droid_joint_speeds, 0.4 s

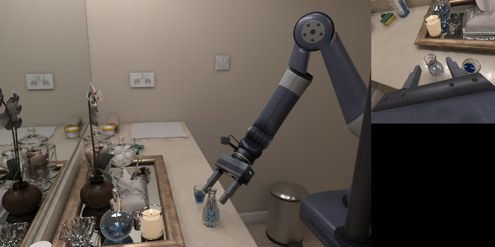R joints -55 40 113 95 42 36, 178 431 915, -33 69 -64, 90 43 0, 66. Torso joints 518. Camera -607 652 1363, 95 -16 -28, -16 -99 1

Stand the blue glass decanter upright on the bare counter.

[0.09, -0.56, 0.00, -0.97, -0.03, 1.04, 0.40, 0.000]
